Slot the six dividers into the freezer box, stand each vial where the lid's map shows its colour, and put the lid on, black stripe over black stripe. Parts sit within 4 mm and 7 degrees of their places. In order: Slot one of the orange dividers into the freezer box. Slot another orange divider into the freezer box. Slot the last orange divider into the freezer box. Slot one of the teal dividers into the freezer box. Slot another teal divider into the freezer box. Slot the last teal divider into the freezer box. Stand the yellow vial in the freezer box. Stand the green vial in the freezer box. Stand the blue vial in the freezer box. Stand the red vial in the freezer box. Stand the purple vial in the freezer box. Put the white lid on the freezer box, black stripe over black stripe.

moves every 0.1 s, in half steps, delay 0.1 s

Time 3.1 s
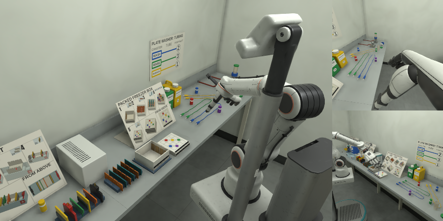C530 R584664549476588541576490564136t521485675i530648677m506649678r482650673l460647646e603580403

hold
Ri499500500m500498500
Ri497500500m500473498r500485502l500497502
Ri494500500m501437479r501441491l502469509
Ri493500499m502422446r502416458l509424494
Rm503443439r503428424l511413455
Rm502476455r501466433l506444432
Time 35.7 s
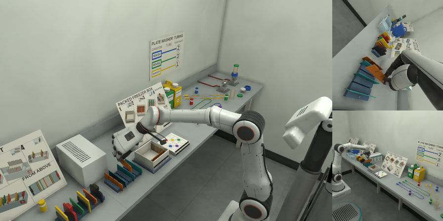C530 R458706479472591531422497438000t521557676i524576678m509564589r486560580l469559573e586623432

R533488540500534503500
R535494541500536503500
R535496541500536503500
R534498544501536502500
R534498544501536502500
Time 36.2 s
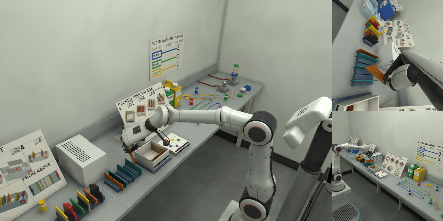C530 R467704491482591537405494468000t521557676i524576678m509564589r486560579l469559572e594621428

R533498543503536503500
R535498541503536503500
R535498541503534503500
R533500543503534503500
R534500544503536503500
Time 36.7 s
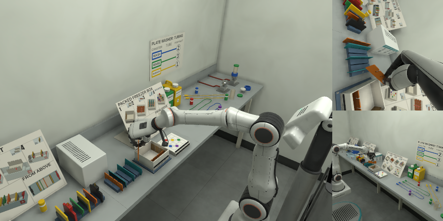C530 R477704503493591541400491501000t521557676i524576678m509564589r486560579l469559572e599620425

R534498544501536502500
R533498543503536500500
R532502544504536502500
R528510539504532502500
R523514530503526500500
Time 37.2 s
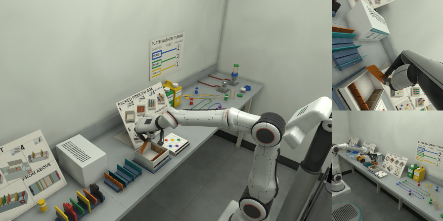C530 R486704515504591542407488534000t521557676i524576678m509564589r486560579l469559572e599620425

R514508517504516499500
hold
R503500500
hold
hold
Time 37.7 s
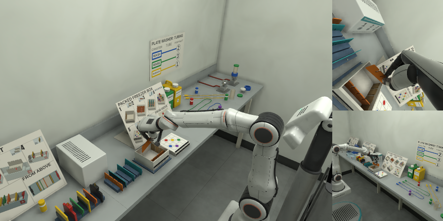C530 R489706519509590543412487546000t521557676i524576678m509564589r486560579l469559572e598620426

hold
R501504502
R501510502500500497500
R503516500
R502518499500502500500
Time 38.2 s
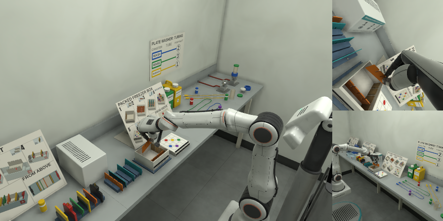C530 R489708519510590543412488545000t521557676i524576678m509564589r486560579l469559572e597621426

R502518499500512500500
R503514497500524500500
R502510496500532500500
R502506499500532500500
R500500500500520500500
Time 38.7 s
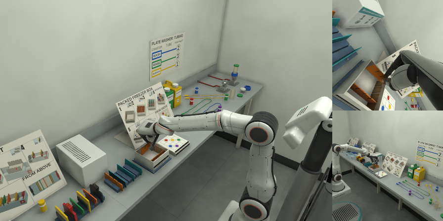C530 R490712519517590540420489559000t521557676i524576678m509564589r486560579l469559572e593621428

hold
hold
hold
R503502500501500502500
R504504502500502503500t502509497r500501500
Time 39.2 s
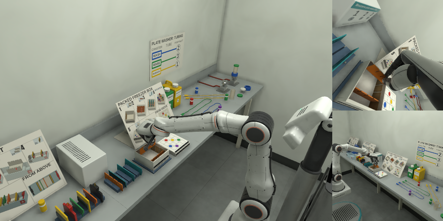C530 R490712519520590539425489565000t521557676i524576678m509564589r486560579l469559572e591622429

R504506502
R503508500
R502510499
R502510499
hold
